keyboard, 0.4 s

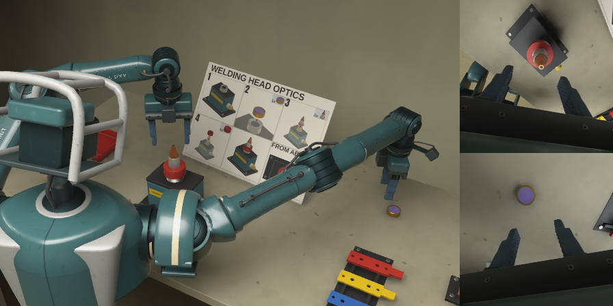R 436 899 1086, -1 100 0, -8 0 -100, 54. L -133 759 1093, 0 100 1, 100 0 9, 70. Base. Camera 999, 1 59 81, 100 -2 0

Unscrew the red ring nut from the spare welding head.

R> d6 f5 i1 e1
